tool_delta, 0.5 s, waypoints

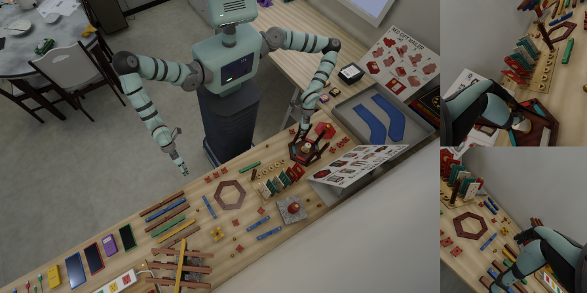R -226 972 390, 0 100 0, 51 0 -86, 81, tips 13 -10 103, 18 89 104, 3 90 105. L 398 1087 623, -2 100 1, 2 -1 100, 6, tips 12 -26 104, 13 -52 105, 6 -37 53. Base. Camera 2052, -4 90 44, 100 4 0

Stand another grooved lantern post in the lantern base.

R500500500 L500500504500500500494t501500500i500501500m500500500 B500500500
